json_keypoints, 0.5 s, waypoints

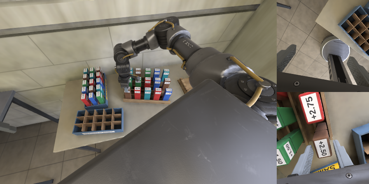R 517 -221 986, 0 -1 -100, -79 61 0, 43. L 431 330 1237, 0 0 -100, 0 -100 0, 110. Base. Head -35 57. Camera 108 -39 1618, 44 -31 -84, -57 -82 0
{"right": {"points": [516.8, -220.6, 1106.1, 541.8, -240.9, 986.2, 491.8, -201.9, 986.0]}, "left": {"points": [430.9, 330.3, 1356.9, 430.9, 265.2, 1237.0, 430.9, 395.2, 1236.9]}, "base": [0.0, 0.0, 0.000], "head": [-0.605, 1.001]}

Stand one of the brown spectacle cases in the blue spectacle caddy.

{"right": {"points": [515.5, -221.0, 1093.9, 534.5, -236.3, 974.1, 497.0, -207.2, 973.8]}, "left": {"points": [430.5, 330.1, 1357.1, 430.5, 265.0, 1237.2, 430.5, 395.0, 1237.1]}}
